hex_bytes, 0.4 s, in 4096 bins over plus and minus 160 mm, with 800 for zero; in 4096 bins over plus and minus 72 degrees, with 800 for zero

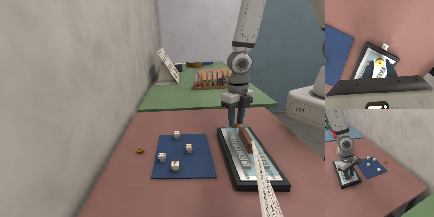R 247 336 648, 0 100 0, 89 0 46, 33. Base. Camera 397, -3 37 93, 100 9 0

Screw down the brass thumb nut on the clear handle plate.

8037FC8017FE7FF431FFF800800800
